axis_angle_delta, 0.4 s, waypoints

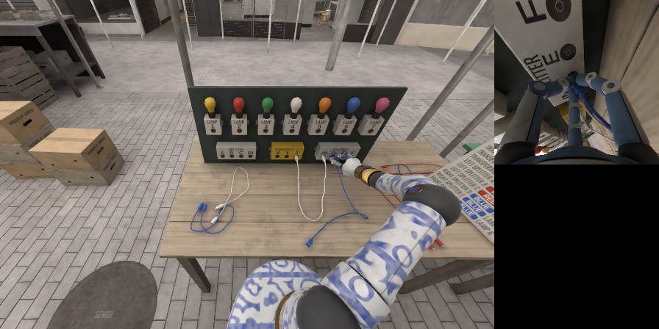R 706 -294 105, 88 29 -38, -48 56 -67, 9, tips 0 -11 145, 12 1 145, -14 2 145. Base. Head 0 46. Camera 20 151 774, 70 0 -72, 0 -100 0

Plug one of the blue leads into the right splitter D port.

position: 0.5 0.0 0.0; rotation: 0.01 -0.71 0.71 0.7; gripper: 0.0; thumb: 0.0 0.3 -0.1; index: -1.4 -0.3 -0.7; middle: 1.4 -0.6 -0.8
base: 0.0 0.0 0.0
